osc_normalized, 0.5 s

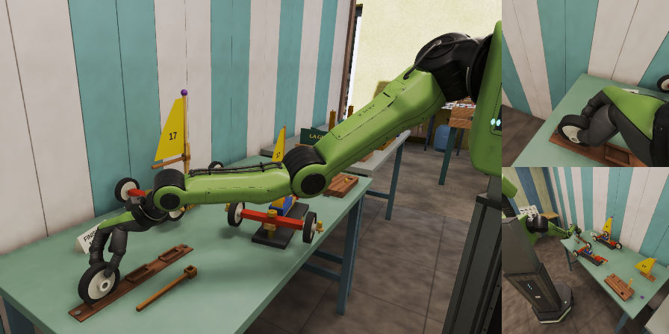R 715 -392 73, 36 22 -91, 53 -85 0, 14, tips 15 32 124, 24 61 126, 6 62 125, -10 40 65. Base. Camera 703 266 493, -42 -86 -31, -90 43 3

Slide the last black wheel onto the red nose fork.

[0.000, 0.000, 0.000, 0.000, 0.000, 0.000, 1.00, 0.013, 0.120, -0.039, -0.008, -0.061, -0.021, -0.006, -0.061, -0.022, 0.000, 0.001, -0.034, 0.000, 0.000, 0.000]
